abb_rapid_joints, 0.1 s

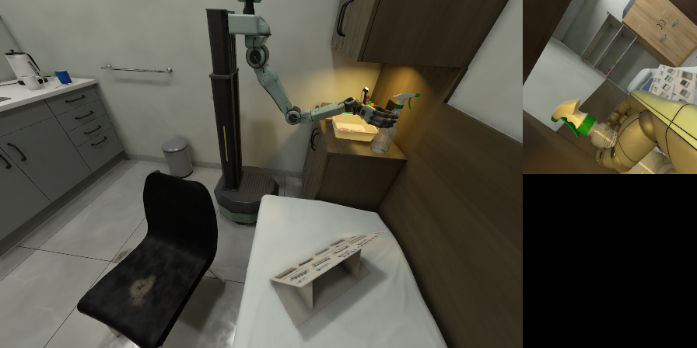R joints 6 32 82 -74 -59 152, 810 -263 1021, 91 -41 0, -41 -91 0, 35, tips 19 24 149, 27 77 150, 5 78 150, -16 82 145. Torso joints 508. Base. Camera 249 -1276 1375, -8 78 -62, 99 12 3
MoveAbsJ [5.6,32.0,82.1,-74.4,-59.2,151.7], vmax, fine, tool0;
g_MoveTo 34.6;
Set_thumb [19.3,23.8,149.0];
Set_index [27.3,77.0,150.2];
Set_middle [4.7,78.0,150.3];
Set_ring [-16.3,81.6,145.4];
Set_torso [507.8];
Set_base [0.0,0.0,0.0];

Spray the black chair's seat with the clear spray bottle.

MoveAbsJ [5.6,32.0,82.1,-74.3,-59.2,151.6], vmax, fine, tool0;
g_MoveTo 37.6;
Set_thumb [19.3,21.8,149.0];
Set_index [27.3,79.0,150.2];
Set_middle [4.7,80.0,150.4];
Set_ring [-16.3,83.6,145.4];
